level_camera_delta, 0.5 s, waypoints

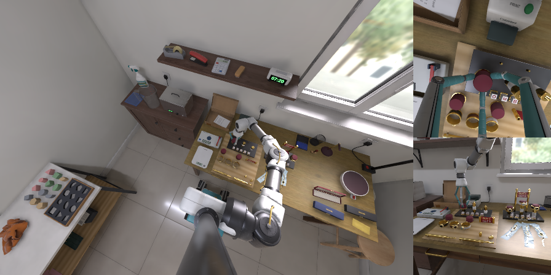R 256 1175 522, 0 100 0, 79 0 -61, 43, tips 0 -26 199, 25 15 199, -25 15 199. Base. Camera 1257, 0 91 42, 100 0 0

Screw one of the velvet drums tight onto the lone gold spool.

R501501500500620500485t500513497i480490494m520490494
